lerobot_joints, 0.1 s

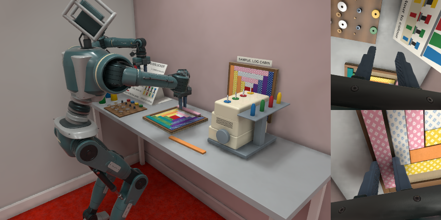R joints 75 22 -83 70 76 -86 -41, 550 -115 43, 1 -1 -100, -100 2 -1, 23. L joints 107 41 -98 105 -77 89 152, 440 158 217, 0 -1 -100, 100 -2 0, 34. Torso joints 318. Base. Camera -465 -1231 610, 57 73 -36, 78 -63 -3
{"right_j1.pos": 74.6, "right_j2.pos": 21.6, "right_j3.pos": -83.4, "right_j4.pos": 70.3, "right_j5.pos": 75.8, "right_j6.pos": -86.0, "right_j7.pos": -40.7, "right_grip.pos": 21, "left_j1.pos": 106.8, "left_j2.pos": 41.1, "left_j3.pos": -97.9, "left_j4.pos": 105.3, "left_j5.pos": -76.9, "left_j6.pos": 89.5, "left_j7.pos": 151.9, "left_grip.pos": 31, "t1.pos": 317.8, "forward.pos": 0.0, "left.pos": 0.0, "turn_left.pos": 0.0}

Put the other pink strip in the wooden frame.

{"right_j1.pos": 74.1, "right_j2.pos": 21.9, "right_j3.pos": -83.4, "right_j4.pos": 70.5, "right_j5.pos": 75.4, "right_j6.pos": -85.3, "right_j7.pos": -40.7, "right_grip.pos": 0, "left_j1.pos": 106.8, "left_j2.pos": 41.2, "left_j3.pos": -97.9, "left_j4.pos": 105.3, "left_j5.pos": -76.9, "left_j6.pos": 89.4, "left_j7.pos": 151.8, "left_grip.pos": 31, "t1.pos": 317.8, "forward.pos": 0.0, "left.pos": 0.0, "turn_left.pos": 0.0}
